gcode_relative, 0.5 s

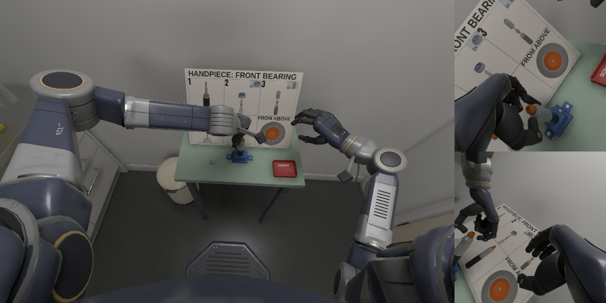R 494 -210 203, 51 49 -71, 50 50 71, 40, tips 15 19 124, 21 74 126, 4 74 125, -12 75 122, -27 77 109. L 501 -27 129, 0 0 -100, -90 43 1, 16, tips 17 -25 107, 17 -68 108, 6 -43 74, -10 -41 66, -22 -39 60. Base. Head 3 58. Camera 102 2 693, 52 3 -85, 5 -100 0

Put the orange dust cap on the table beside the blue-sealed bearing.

T1 G91 G1 X0.0 Y0.0 Z0.0 A0.0 B0.0 C0.0 S40.1
T2 G91 G1 X0.1 Y-0.5 Z-0.7 A0.0 B0.0 C0.0 S8.3
T2 M100 (thumb) 1.0 -5.1 0.0
T2 M100 (index) 1.0 5.1 -0.1
